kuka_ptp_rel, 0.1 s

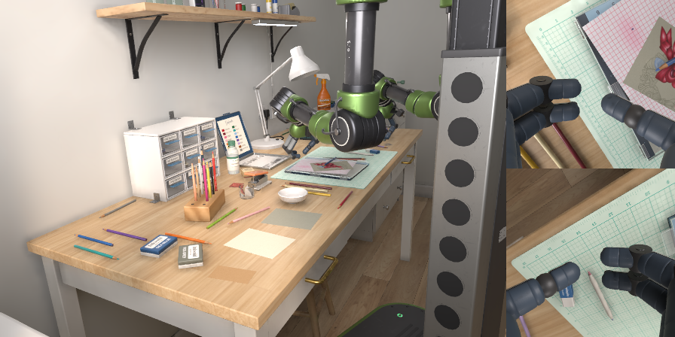R joints 13 -10 114 -40 -96 -105, 381 -360 820, 0 0 -100, 9 100 0, 17, tips 0 -18 129, 12 17 130, -12 17 130. L joints -15 -6 107 47 -83 84, 463 23 827, 31 -20 -93, -27 -96 11, 17, tips 0 18 129, 12 -16 130, -12 -16 130. Torso joints 630. Base. Camera -493 996 1188, 75 -60 -28, -63 -77 -6

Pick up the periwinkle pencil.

R: PTP_REL {A1 0.03, A2 -0.06, A3 0.06, A4 0.01, A5 0.03, A6 -0.01}
R: GRIP(17.4)
L: PTP_REL {A1 -2.92, A2 4.90, A3 -6.37, A4 -1.01, A5 -3.95, A6 -2.59}
L: GRIP(17.2)
